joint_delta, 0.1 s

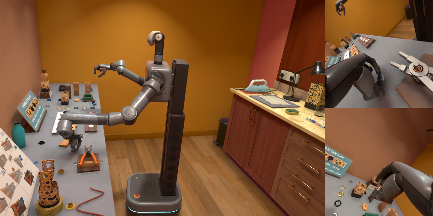R joints -13 44 13 137 16 -56 36, 528 -396 310, 57 -9 -82, 80 -14 58, 26, tips 16 25 124, 25 68 124, 6 68 124, -13 40 66. L joints 30 45 -15 63 87 -94 -95, 545 373 19, -1 -3 -100, 10 99 -3, 8, tips 18 -28 108, 25 -60 109, 6 -45 65, -13 -42 58. Torso joints 686. Base. Camera 219 1713 809, -12 -93 -34, -99 10 9

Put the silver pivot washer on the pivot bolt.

R500500500500500500500499t500500500i500499500m500500500r500500499 L495512511530508487522492t500498499i500504498m500500500r500500500 B500500500
